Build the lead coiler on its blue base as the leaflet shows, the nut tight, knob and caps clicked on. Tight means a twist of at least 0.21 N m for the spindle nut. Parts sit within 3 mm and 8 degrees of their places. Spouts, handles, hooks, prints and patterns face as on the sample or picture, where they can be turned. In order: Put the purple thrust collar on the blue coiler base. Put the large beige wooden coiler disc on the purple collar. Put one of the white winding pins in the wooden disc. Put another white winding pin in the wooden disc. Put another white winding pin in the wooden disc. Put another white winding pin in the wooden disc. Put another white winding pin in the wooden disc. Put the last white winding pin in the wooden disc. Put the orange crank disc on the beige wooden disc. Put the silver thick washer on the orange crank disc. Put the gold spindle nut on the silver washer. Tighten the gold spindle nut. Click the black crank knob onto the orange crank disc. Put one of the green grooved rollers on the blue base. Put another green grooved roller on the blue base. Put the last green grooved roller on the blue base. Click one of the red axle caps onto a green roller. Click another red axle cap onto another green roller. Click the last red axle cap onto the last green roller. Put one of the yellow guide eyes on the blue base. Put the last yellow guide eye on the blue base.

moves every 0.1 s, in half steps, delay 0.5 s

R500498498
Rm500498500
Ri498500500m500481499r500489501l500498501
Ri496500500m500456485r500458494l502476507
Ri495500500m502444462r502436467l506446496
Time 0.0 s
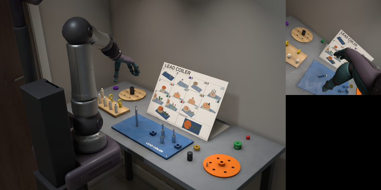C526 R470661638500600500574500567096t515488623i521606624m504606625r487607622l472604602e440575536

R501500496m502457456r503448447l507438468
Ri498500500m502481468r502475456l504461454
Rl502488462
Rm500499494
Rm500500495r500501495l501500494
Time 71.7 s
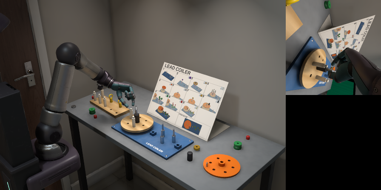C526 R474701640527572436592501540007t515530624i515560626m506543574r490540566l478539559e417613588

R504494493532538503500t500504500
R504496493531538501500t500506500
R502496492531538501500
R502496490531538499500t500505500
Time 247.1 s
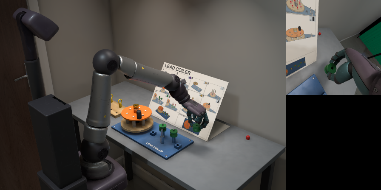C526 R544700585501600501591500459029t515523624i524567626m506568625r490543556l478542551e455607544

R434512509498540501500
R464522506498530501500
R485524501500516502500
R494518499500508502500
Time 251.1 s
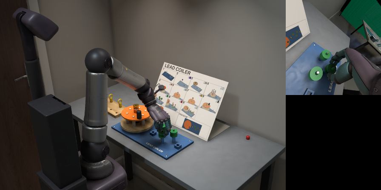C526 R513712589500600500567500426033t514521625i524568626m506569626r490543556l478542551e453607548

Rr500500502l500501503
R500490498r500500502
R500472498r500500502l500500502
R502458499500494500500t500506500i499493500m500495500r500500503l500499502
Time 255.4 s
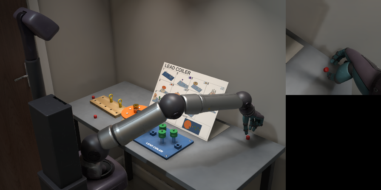C526 R616719594499600500574501567032t515524625i523570625m506570625r490540566l478539559e520651535

R496536499t500506500i500496500m500495500
R496548499500500498500
R498546500t500506500i500496500m500495500
R498530500t500505500i500496500m500494500
R499514498t500505500i500496500m500495500
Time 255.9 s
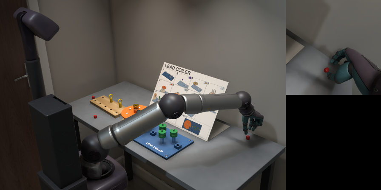C526 R616719594499600500574501567032t515524625i523570625m506570625r490540566l478539559e519651535

Rt500505500i500496501m500494500
Rt500505500i500496501m500494500
Rt500500499i500495500m500499500
Rt500500499i500493499m500500499
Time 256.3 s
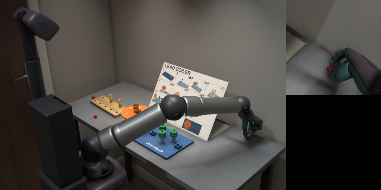C526 R616726594500600500574500567021t515530625i523566625m506565626r490540566l478539559e521653535

Rt500506498i500497499m500496498
Rt501513497i499496499m500494498r500500499l501500498
Rr500500497
Rt501513497i499495498m500494498l501501497
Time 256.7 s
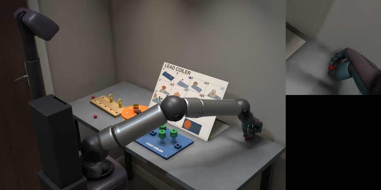C526 R616727594500600500574500567013t515533625i523561626m506560626r490540566l478539559e521653535

Rr500500497
Rm500493497r500500497l501501497
R498490500500502500500i499494498
R496476499r500500497l500500498
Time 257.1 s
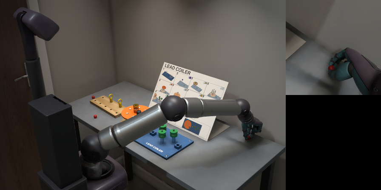C526 R616727594500600500574500567011t515534625i524559626m506559626r490540565l479539559e521653535

R481460495500508500500t502512496r500500497l500500498
R451448489500516500500e458428486
R419446479500522500500r500501497l500501498
R394450471500522500500
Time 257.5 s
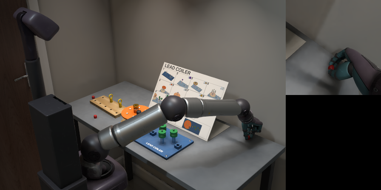C526 R616727594500600500574500567010t515534625i524559626m507559626r490540561l479540555e521653535

R378460468500522500500
R372466468500520500500t501514496i498493498m499492497r499501499l500501499
R369470472500522502500t501516495m499491496
R367470479500522502500i498492497r499501499
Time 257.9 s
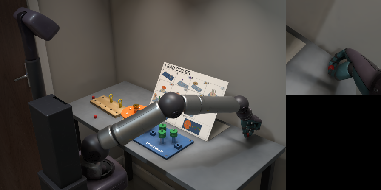C526 R612721593500600500577500563010t516534625i524559626m507559626r490540558l479540553e515643533

R367470490500524502500r500501499
R367470498500524502500
R369470508500524500500
R369470517500524500500
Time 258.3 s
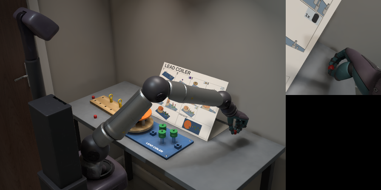C526 R590714587501600500586499552010t516534625i524560626m506559626r490542556l478542551e498624531

R369470525500522500500
R371470532500522502500
R373470536500520502500
R376470541500518502500
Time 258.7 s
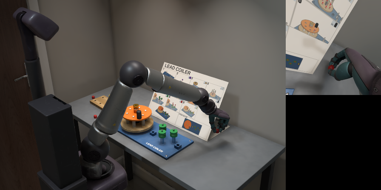C526 R571710586500600500591500541010t516534625i524559626m506558626r490543556l478542551e477612536

R375472543500518502500
R377476545500518500500
R379484544500522500500
R386494541500526500500
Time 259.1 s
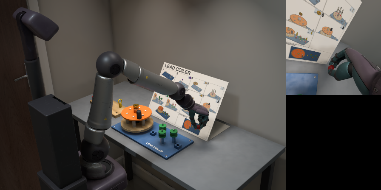C526 R546705591500600500596499528010t516534625i524559626m506558626r490543556l478542551e458606539

R408506532500526502500
R444522520500520502500
R475524509500512502500
R493520503
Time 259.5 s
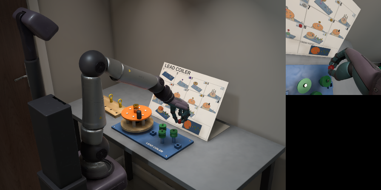C526 R528701597500600500598500519010t516534625i524559626m506558626r490543556l478542551e446605534

R498508500t499511497i499495499m500493497
hold
hold
Rt500512496
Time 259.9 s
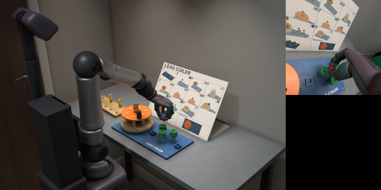C526 R514702602500600500600500506010t516534625i524559626m506558626r490543556l478542551e446605534

hold
hold
R501498496
R503500497
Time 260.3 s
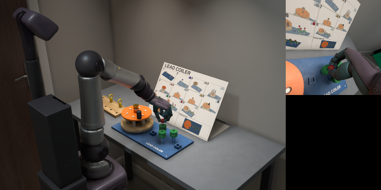C526 R514704603500600499600500504010t515534625i524559626m506559626r490543556l478542551e446605535

hold
hold
R500498498
hold
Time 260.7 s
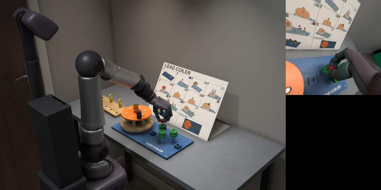C526 R514704603500600499600500504010t515534625i524559626m506559626r490543556l478542551e446605535

hold
R499502498
R499504498502500499500
R499508498
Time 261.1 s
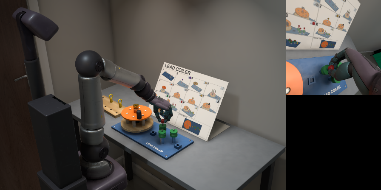C526 R514704602500600499600500504010t515534625i524559626m506559626r490543556l478542551e447605535

R499508498
R499510498
R499512498
R500514498
R500514498
R500510498
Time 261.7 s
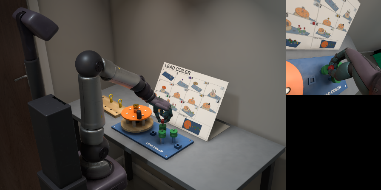C526 R514705602500600500600500504010t515534625i524559626m506559626r490543556l478542551e447605535

hold
hold
hold
Rt500506498i500497499m500496498
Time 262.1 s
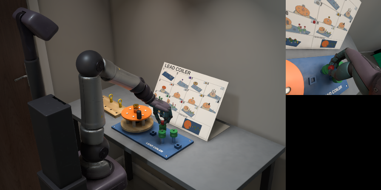C526 R514707602500600500600500504010t515534625i524559626m506559626r490543556l478542551e448605536

R500496498t500499500i500499500m500499500
R502488499t500498500i500502500m500502500
R502478499t500496500i499505500m500505500
R502476499
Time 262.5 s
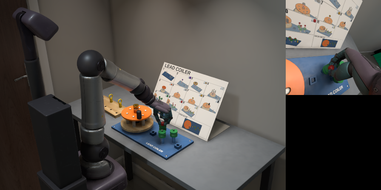C526 R514708602500600500600500504010t515534625i524559626m506559626r490543556l478542551e448605537

R502480499t500499500r500500501
R502488499i500501500r500497503l500500503
Rt500501500i501499500r500498506l500499504
Rm500499500r500499504l501498506
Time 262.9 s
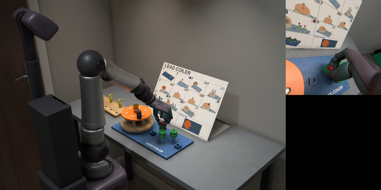C526 R514706602500600500600500504017t515530625i523562626m506562626r490543556l478542551e447605536

Rt500507500i500493500m500494500r500500507l501498506
hold
Ri500492499m500494499
Rt500506499i500492499m500494499
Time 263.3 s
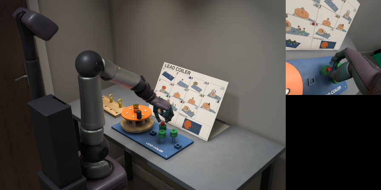C526 R514704602500600500600500504019t515530625i524564626m506564626r490540560l478541554e446605535

Rt500506500m500495500
Ri500496500m500495500
Rt500503500i500499500m500498500
R500502498t500505498i499496499m500497499
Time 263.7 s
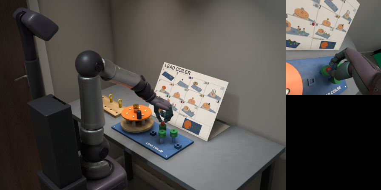C526 R514704602500600500600500504005t515536625i524556626m506557625r490540565l479539559e446605535

R500506498t501512495i498493497m499494497r500500498l500500498
R499512498t502518492i498490496m499492495r500500497
R499520498t501510496i499495498m499496498l501500497
R499526498t501506498i499497499m500498499r500500497
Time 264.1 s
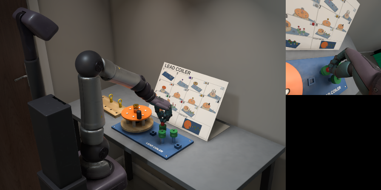C526 R514704602500600500600500504000t515541625i524552626m507552625r490540566l479539559e446605535

R499532496t502512496i497494498m500495498r500500497l501501498
R499532496t502517493i497491496m500493497l500500498
Rr500500497l500500498
R501532496l500500498
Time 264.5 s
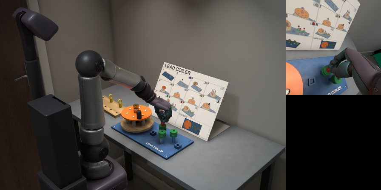C526 R514705603501600501600499504000t515544623i524550625m506550624r490540563l479539557e447605536

Rr500501497l500501498
Rl500501498
Rl500501498
R503522497r500501499
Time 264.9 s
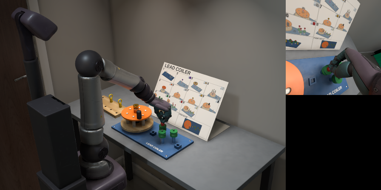C526 R514705603501600501600499505000t515544623i524550625m507550624r490540560l479540554e447605536

R505506497t502517493l500501499
R505496497t502514494i498493497m499495497
R503492497t501503498i499501499m500502500r499500503l501499503
R501492496t500491501i501510501m500510501r500499508l500499503
Rt500487501i500514501m500512501l500498505
R499504498i500510500l500499503
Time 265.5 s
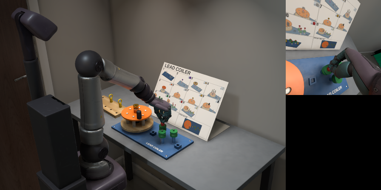C526 R514705603500600501600499504000t515544623i524550625m507550624r490541557l478541552e447605536

R499522498r500500502
R499530498t500505501i500494500m500496501r500500502l501499504
R499524498t500506500i500496500m500496500
Rt500501500i500495500m500495500
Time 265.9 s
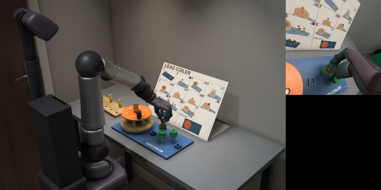C526 R514704602500600500600500504005t515538624i524558626m507558624r490540563l478540555e446605535

R500506498t501507498i499497499m500498499
Rt502514496i498494498m499495498r500500498l500501498
Rt502522493i498491497m499492496r500500497l500500497
Rt503524491i498490496m499491496l501500497
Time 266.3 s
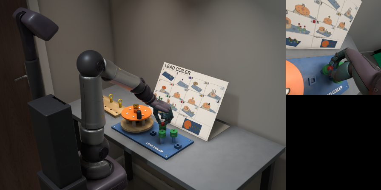C526 R514708602500600500600500504012t515533625i524559626m507560626r490540566l479539559e448605537

Rr500500497l501500497
R501500496r500500497
R501494496t503522492l500500497
R503492497r499500497l500500498
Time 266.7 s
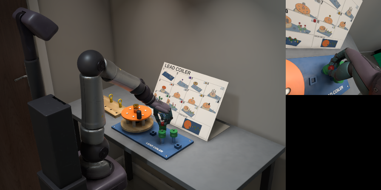C526 R514708603500600501600499504009t514534625i524558625m506559625r491540564l479539558e448605537

R502492499
Rr500500497l500501498
hold
hold
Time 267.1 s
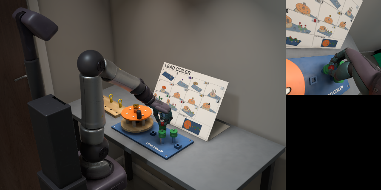C526 R514708602500600500600500504009t514535625i524558625m506559625r491540561l479539555e448605537

Rt501511497i499495498m500495498
Rt500501500i500500501m500499500r500500501l500499501
R501476496t500498500i500502500m500502500
R501454496t500496500i500504500m500504500
R500424498t500493499i500508499m500509499r500500502l500500502
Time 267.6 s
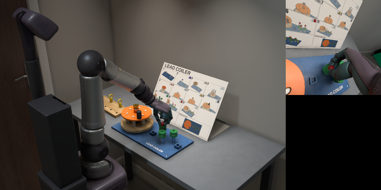C526 R514708602500600500600500504009t514535625i524558625m506559625r491540558l479540552e448605537

R499408498i500507500m500506500
R499408498t501496499r500500502l500501504
R499424498t501499500r500500502l500500503
R499452498t501501500l500500504
Rr500500502
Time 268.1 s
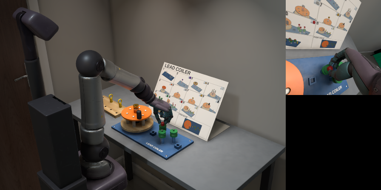C526 R514702602501600501600499504018t514530625i524562625m506563625r491540559l479539553e445605534

R500492498m501500500r500500502
hold
Rr499500502
hold
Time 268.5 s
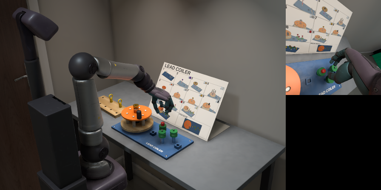C526 R514689602501600501600499504026t515526624i524567625m506567625r491540562l478539557e441605529

Rr500500502 B498504500
B492514500
B484528499
B477541499
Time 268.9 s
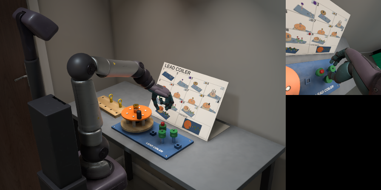C526 R514688602500600500600500504025t515527624i524567625m507567625r490540564l478539559e440605529

B473549499
B472550500
B474546500
B480537499
B487525499
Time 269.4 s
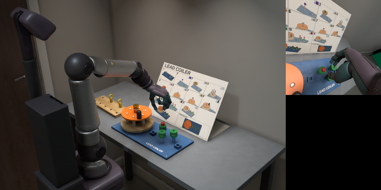C526 R507688604500600501600500504025t515527624i524567625m507567625r490540566l478539559e430605532

R505500497
hold
hold
hold
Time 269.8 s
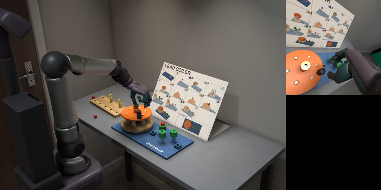C526 R482687613501600500600499504025t515527624i524567625m507567625r490540566l478539559e409605539

hold
hold
hold
hold
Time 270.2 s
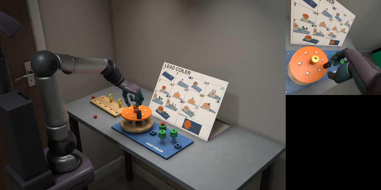C526 R481688613500600501600500504025t515527624i524567625m507567625r490540566l478539559e407605540

R485496511t500497500i500503500m500503500
R467496527
R439508551
R418524569
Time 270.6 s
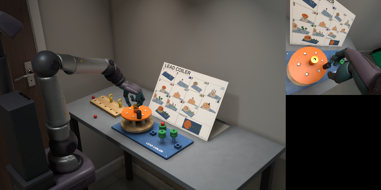C526 R480688614500600500600500504025t515527624i524567625m507567625r490540566l478539559e407605540

R405540581
R400548586
R398552585
R398552585
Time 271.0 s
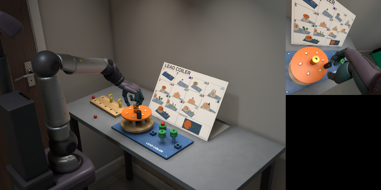C526 R476687618501600501600499504030t515524624i524569625m507569625r490540566l478539559e407605541

R398554585
R398556585
R400558586
R400558584
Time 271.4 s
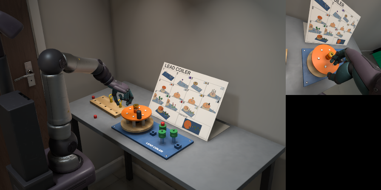C526 R460695631501600500600499504031t515524624i524570625m507570625r490540566l478539559e413605549

R403562580500500502500
R409564575
R424560560
R444552545
